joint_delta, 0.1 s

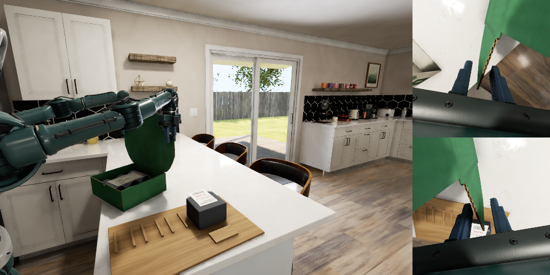R joints 102 13 -87 36 93 -104 -67, 622 -185 276, -1 -1 -100, 100 1 -1, 30. L joints 105 15 -95 38 100 -101 -66, 620 188 278, -1 0 -100, -100 0 1, 30. Torso joints 494. Base. Camera -3 -851 466, 79 58 -20, 59 -81 -1

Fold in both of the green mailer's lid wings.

R500499500499500500500496 L501498500495500499498496 B500500500
